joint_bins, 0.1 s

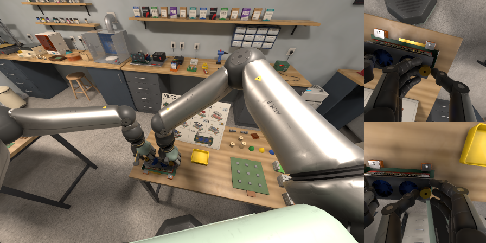R joints 106 2 -126 106 -54 8 -66, 427 -4 87, -1 -4 -100, -22 -97 4, 25, tips 0 -21 145, 23 17 146, 0 22 147, -23 17 146. L joints 93 30 -111 107 -69 -2 63, 476 123 86, -1 -4 -100, 22 98 -4, 25, tips 0 21 145, 23 -16 146, 0 -22 147, -23 -16 146. Torso joints 771. Base. Head -10 46. Camera 135 -13 698, 68 -12 -72, -17 -98 0

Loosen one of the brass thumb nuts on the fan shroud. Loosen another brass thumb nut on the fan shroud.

122 133 134 127 122 126 168 65 128 128 128 128 128 128 128 127 128 128 128 128 131 125 123 127 131 131 85 66 128 128 128 128 128 128 128 128 128 128 127 128 128 128 128 128 128 128
